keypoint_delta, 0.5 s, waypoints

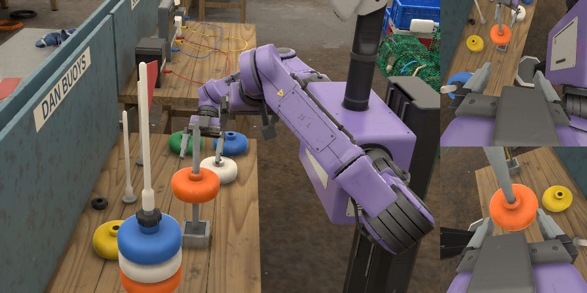R -33 769 1319, -15 65 -74, -98 0 19, 94. L 74 481 988, -5 78 63, 100 0 9, 94. Base. Camera 1027, 2 48 87, 100 -3 0

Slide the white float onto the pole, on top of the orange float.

R563572683427477470451477536 L500500500 B500500500
